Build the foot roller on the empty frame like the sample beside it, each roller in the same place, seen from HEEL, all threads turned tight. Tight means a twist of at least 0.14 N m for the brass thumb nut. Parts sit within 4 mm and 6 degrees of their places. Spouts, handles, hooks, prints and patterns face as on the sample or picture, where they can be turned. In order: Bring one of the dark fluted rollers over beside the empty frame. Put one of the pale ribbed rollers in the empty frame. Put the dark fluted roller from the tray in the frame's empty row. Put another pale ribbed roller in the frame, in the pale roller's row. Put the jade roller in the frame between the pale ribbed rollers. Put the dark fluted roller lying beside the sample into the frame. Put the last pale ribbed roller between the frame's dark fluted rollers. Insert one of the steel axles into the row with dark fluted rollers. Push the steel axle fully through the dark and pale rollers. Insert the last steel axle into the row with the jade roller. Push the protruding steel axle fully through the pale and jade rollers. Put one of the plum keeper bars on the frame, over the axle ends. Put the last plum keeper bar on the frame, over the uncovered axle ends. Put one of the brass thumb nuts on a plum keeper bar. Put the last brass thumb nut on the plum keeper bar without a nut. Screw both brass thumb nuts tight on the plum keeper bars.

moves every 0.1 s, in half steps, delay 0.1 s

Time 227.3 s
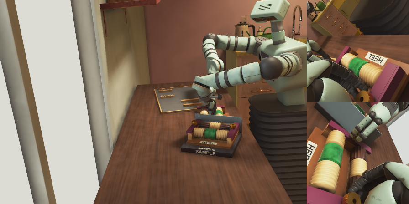C518 R561639648501600500439501420019t511523604i521554605m505554605e580571738 L555639607501600500459500409018t513477604i521446606m505446605e605575554

R503498499500602500500
R503496499502606501500
R500496500502606501500e527460394
R499496502501602503500
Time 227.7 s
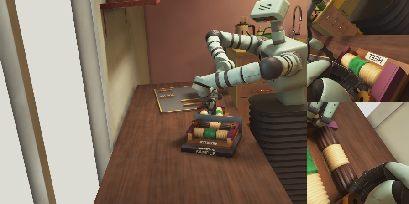C518 R561639648501600500401501484018t508523604i521553605m504554605e582564723 L555639607501600500459500409018t513477604i521446606m505446605e605575554

R502496501501568503500t510520494
Rt513520493
hold
R503496504t515520494
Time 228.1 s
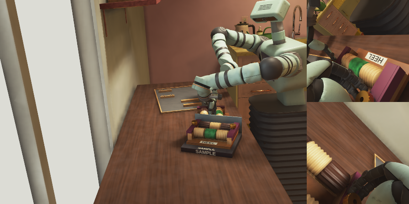C518 R561639648500600500403500523017t505524603i521552605m504553605e587559708 L555639607501600500459500409018t513477604i521447606m505446605e604575554

hold
R502496501500502500500t512516496i498493498m500492497 Lt502484495i498509497m500507497
Rt504506499i499497499m500497499 Lt501494499i499504499m500503499
Rt499500500i500501500m500501500 Lt500501500i500499500m500499500
Rt499499500m500501500 Lt500501500i500499500
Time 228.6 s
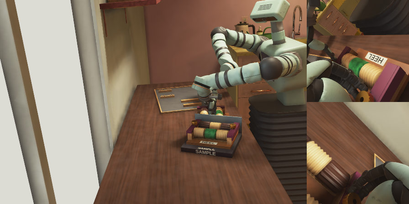C518 R561639648500600500403500523018t507523604i521553605m504553605e587559708 L555639607501600500459500409019t513478604i521446606m505446605e604575554

Rt500499500i500502500m500502500 Lt500501500i500498500m500498500
Rt501498500i500502500m500502500 Lt500502500i500498500m500498500
Rt501496500i500505500m500506500 Lt500504500i500494500m500495500
Rt505495500i499505500m500505500
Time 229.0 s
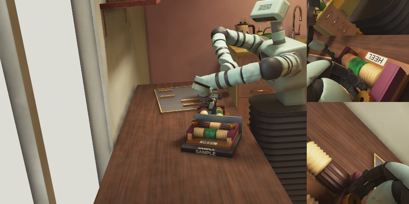C518 R561639648500600500403500524023t505520604i521555605m504556606e587559708 L555639607500600500459500409024t512480604i521444606m505443605e604575554

Rt505498500 Lt500501500
Rt505500500m501501499 Li499499500
Rt503501500
Rm501500500
Rt502500500
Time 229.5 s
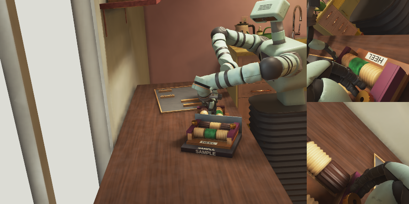C518 R561639648500600500403500524030t511518604i520560605m505560605e587559708 L555639607500600500459500409030t513482604i520439606m505439605e604575554

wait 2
R502496501500458500500t500497501i500504501m500503500 L502496501500498500500t500495500i500507500m500505500
R502496501500414500500 L500498500500496500500
R503498504500400500500i500503500 Lt500495500i500507500m500505500
R504498505498400499500t500499500e476544596 L503496504497502501500t500495500i500502499m500505500
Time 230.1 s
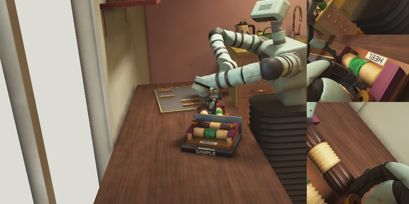C518 R561639647500600500400500492034t512516605i520563606m506563605e583562717 L555639606501600500461501408023t513479604i520443606m505443605e605575554

R503498504498400499500 Lt500501500m500506500
R504498502500400500500 L502496501500498500500t500499499i500504499m500501499
R504498502498402499500 L502498501500500500500t501489497i499509498m500504497
R502496501497406501500t500502500i500498500m500498500 Lt502478493i498513497m500509496
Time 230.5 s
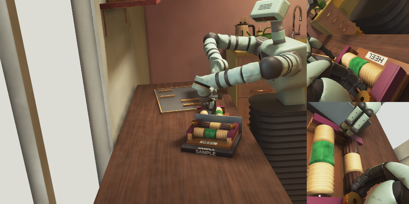C518 R562639648500600502433501425036t512515605i520563605m506564605e580570735 L555639607500600500461500408022t513480605i520445605m505446606e605575554

R499496502497408501500t501505499m500498499 L502496501500502500500t503472489i497515495m500513494
R501496503498408499500t500502500i500499500m500499500 Lt503473490
R504496502496434498500t500505500i500495500m500495500 L502496501i498515495
R504496502498472499500
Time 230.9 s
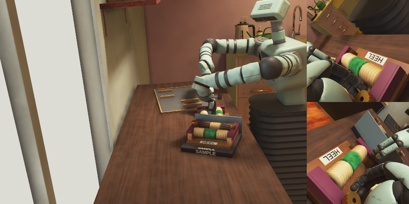C518 R561639648500600501498501400031t513518604i520562605m506562605e579581740 L555639607501600500459500409018t513477604i520446606m506446605e604575554

Rt500504500i500495500m500495500
R502498501499498502500t500504500i500495500m500495500
Rt500504500i500495500m500495500
R504498502500502500500t500499500i500495500m500495500
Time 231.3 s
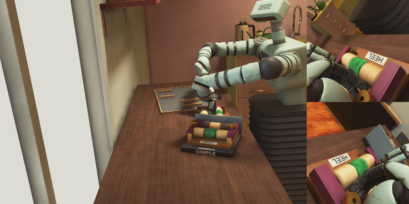C518 R561639648500600500511500401023t513521605i520557605m506557605e578585740 L555639607501600500459500409018t513477604i521446606m506446605e604575554

Rt500506498i499497499m500497498
R503498504500498500500t501517495i498493498m499493497
Rt503527491i498489496m499489495
R504496502500502500500t503526490i498487496m499488495
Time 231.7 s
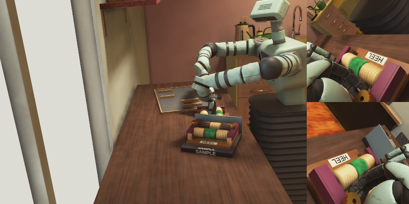C518 R561639648500600500511500401020t513522604i520555605m505555605e578585740 L555639607501600500459500409018t513477604i521446606m506446605e604575554

R502496501500526500500t503526490i498486495m500487494
R502496501502558501500
R502496501502574501500
R502496501499578502500m499486494
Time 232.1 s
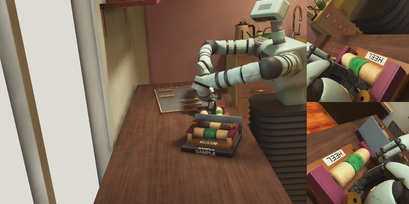C518 R561639648500600501490501401018t510524604i520554605m506555605e579579740 L555639607501600500459500409018t513477604i521446606m506446605e604575554

R502496501497556501500t510526490m498485494
hold
R500496504500506500500t516526490i498490496
hold
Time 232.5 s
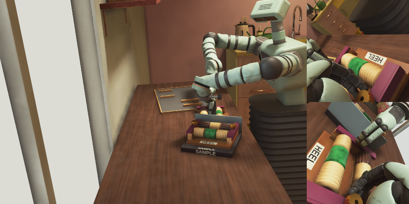C518 R562639648500600500453500412017t504525603i520552605m506556605e580569738 L555639607501600500460500409018t513477604i521446606m506446605e604575554

hold
Rt515523491i497490496m499486494 Lt503476491i497514495m499511495
Rt507511498i498495499m500493498 Lt501489497i498506498m499505498
Rt499500500i499500500m501500500 Lt500501500i500499500m500499500
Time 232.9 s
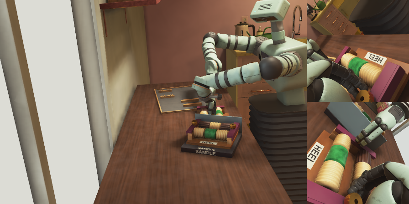C518 R561639648500600500453500412017t505525603i521552605m505556605e580569738 L555639607501600500459500409018t513477604i521446606m506446605e604575554

Rt499499500i500501500m500501500
Rt500498500i500502500m500502500 Lt500502500i500499500m501498500
R501496503t501498500i500502500m500502500 Lt500502500i500498500m500498500
Rt501496500i500503500m500504500 Lt500504500i500496500m500496500
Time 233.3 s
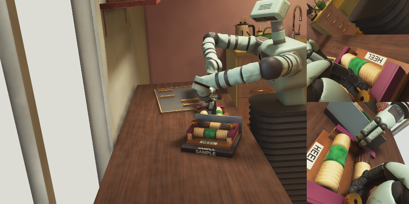C518 R561639648500600500452500412021t503523603i521555605m505558606e580569737 L555639607501600500459500409022t513479605i521444606m506444605e604575554

Rt504495501i499505500 Lt500504500i500494500m500495500
Rt506496501m500501500 Lt500502500i499496499m500497500
Rt507498501
Li499500500
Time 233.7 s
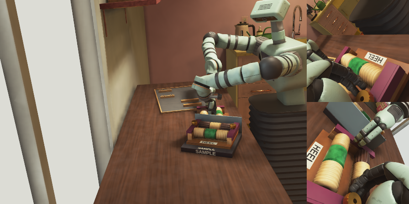C518 R561639648500600500452500412029t507519604i521559605m505561606e580569737 L555639607501600500459500409030t513483605i521439606m506439605e604575554

Rt503500500
hold
Rt501500500
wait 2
Le498514499
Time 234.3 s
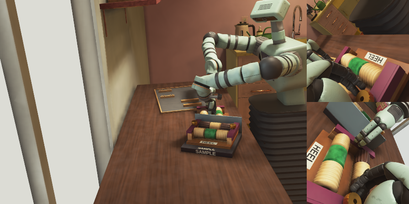C518 R561639648500600500452500412030t512518605i520560605m505560606e580569737 L555639607501600500459500409030t513482604i520439606m506439605e604575554

Le501536494
Le502550492
Le504552493
Le502552496
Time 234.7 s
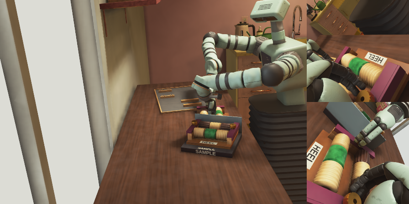C518 R561639648500600500452500412030t512518605i520560605m505560606e580569737 L555639607500600500459500409030t513482604i520439606m506439605e605581553

Le497556501
Le499560502
Le496562507
Le496564512
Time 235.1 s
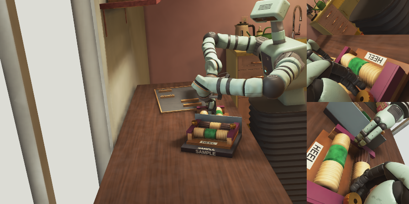C518 R561639648500600500452500412030t512518605i520560605m505560606e580569737 L555639607501600500459500409030t513482605i520439606m506439605e606593552

Le496566516
Le496556516
hold
hold
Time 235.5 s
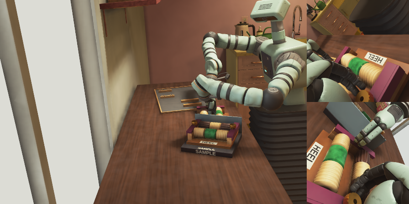C518 R561639648500600500452500412030t512518605i520560605m505560606e580569737 L555639607501600500459500409030t513482605i520439606m506439605e606606554

R504486502t500499500i500501500m500501500 L501482503
R504474505t500495500i500505500m500505500 L501466503500498500500t500502500i500498500m500497500
R506462519 L502450505501486498500t500508500i500492500m500492500
R509454539 L499442506502472496500t500510500i500490500m500489500
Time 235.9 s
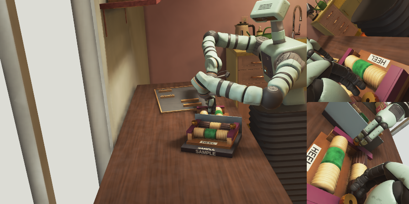C518 R561636649500600500452500412034t512516605i520563605m505563606e581567738 L555635607501600500461500408032t513483605i520438606m506438605e606604554

R512454563 L497458510502460496500t500509500
R513456582 L493480512503450495500
R512458588 L493496512505446496500
R513460586 L494504511505446496500e525512486
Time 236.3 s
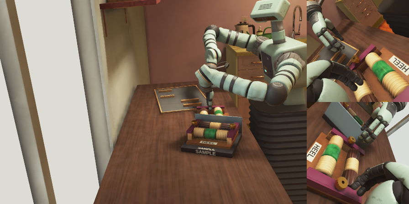C518 R563626663499600499452499412039t512513605i520565605m505565606e585560751 L553627609504600502494503400051t513492605i520429606m506428605e609600551

R513464577 L493506510504446493500
R511468565 L493506510504444493500
R509476548 L494506511503444495500
R506486531 L494504511505446496500
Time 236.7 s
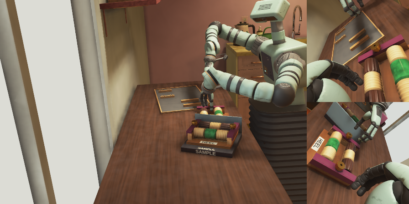C518 R566619679500600499452499412040t512513605i520565605m505565606e593557768 L552630611507599508536504407051t513493605i520429606m506428605e615601548

R503492515 L494504511505446496500
L494506511503446495500
L494506511503446495500
L494506511503446495500
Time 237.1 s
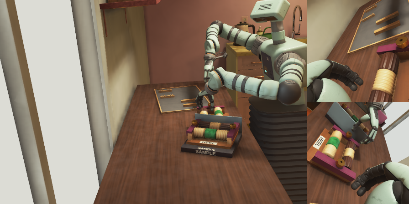C518 R566618681500600500452500412040t512513605i520565605m505565606e596556771 L550631613507599513571504430051t513493605i520429606m506428605e619597545

L494504511503446495500e497498501
R504498502 L495504513503446495500
L496504512505450496500
L495504509505454496500
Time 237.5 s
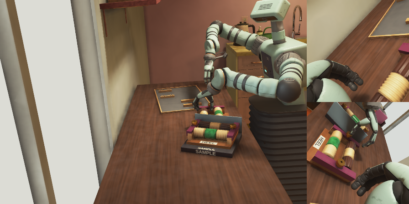C518 R566618681500600500452500412040t512513605i520565605m505565606e596556771 L548633616505598518593502465051t513493605i520429606m506428605e619596545

L496502507502466496500
L500500504501480498500
L501498503500490500500
hold
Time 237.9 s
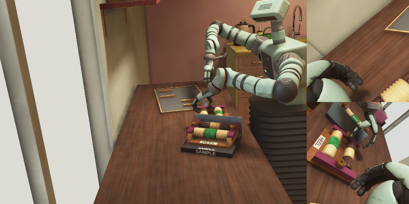C518 R566618681500600500452500412040t512513605i520565605m505565606e596556771 L547634617503598521599500486051t513493605i520429606m506428605e617596547

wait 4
L504498502
hold
hold
hold
L504510502
L504524500
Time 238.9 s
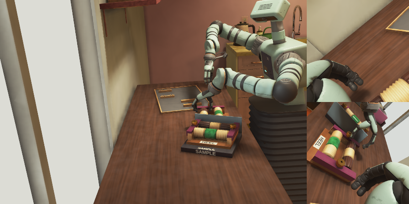C518 R566618681500600500452500412040t512513605i520565605m505565606e596556771 L547635617502598520599500487051t513493605i520429606m506428605e616596547

L504536500
L502542501t500497500i500501500m500503500
L502536501t500494500i500503500m500505500
L504524502
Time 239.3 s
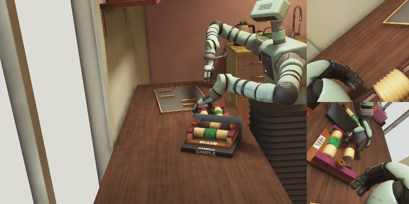C518 R566618681500600500452500412040t512513605i520565605m505565606e596556771 L547643617502598520599500487051t513493605i520429606m506429605e617601547

L504510502t500495500i500504500m500505500
Lt500496500i500505500m500505500
Lt500496500i500505500m500505500
Lt500501500i500506500m500501500
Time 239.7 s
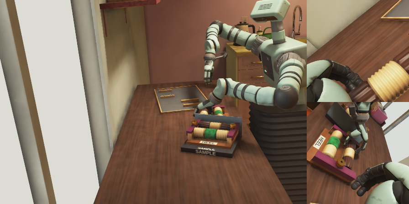C518 R566618681500600500452500412040t512513605i520565605m505565606e596556771 L548646617502598520599500487040t513487605i520433606m506434605e618603547

L501496503t500499500i500502500m500501500
L503496504501500498500t500494499i500503499m500503499
L503496504t501488498i499504499m499505499
L503496504t501486498i499505499m499506499
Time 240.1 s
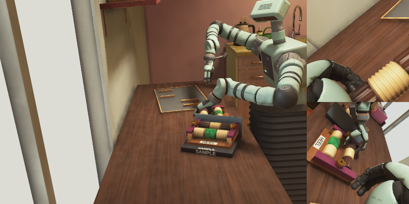C518 R566618681500600500452500412040t512513605i520565605m505565606e596556771 L547646617503598521599500487039t513488605i520436606m506436605e617603547

L503496504
Lt501490499m500505499
Lt500497500i500502500m500502500
Lt500501500i500499500m500499500
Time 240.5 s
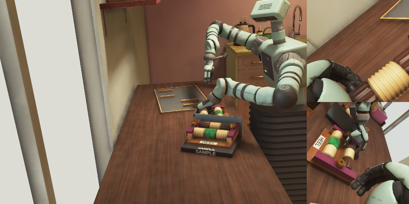C518 R566618681500600500452500412040t512513605i520565605m505565606e596556771 L548646617503598521599499487037t513486604i520436605m505436605e617603547

Lt500501500i500498500m500498500
Lt500502500i500498500m500497500
Lt500502500i500497500m500497500
Lt500506500i500494500m500494500
Lt500505500
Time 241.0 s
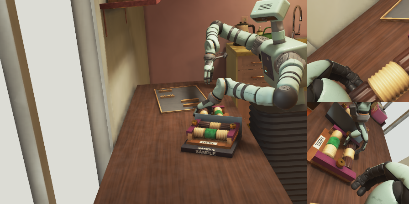C518 R566618681500600500452500412040t512513605i520565605m505565606e596556771 L548646617503598521599500487042t513489605i520434606m505433606e617603547

Lt500503500
hold
L502496501
L502486501
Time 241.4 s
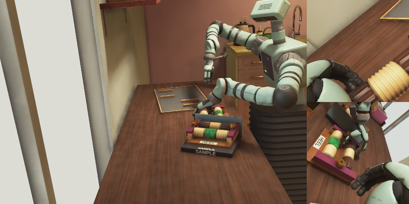C518 R566618681500600500452500412040t512513605i520565605m505565606e596556771 L547646617503598521599500487051t513493605i520428606m505429606e617603547

L502472501
L504456502
L503446504
L502452501
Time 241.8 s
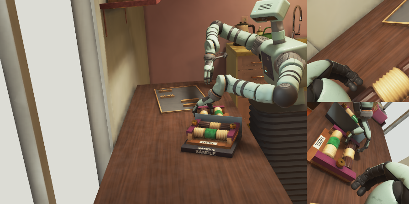C518 R566618681500600500452500412040t512513605i520565605m505565606e596556771 L548641617503598521599500487051t513493605i520428606m505428606e617600547

L502466501
L502482501
hold
hold
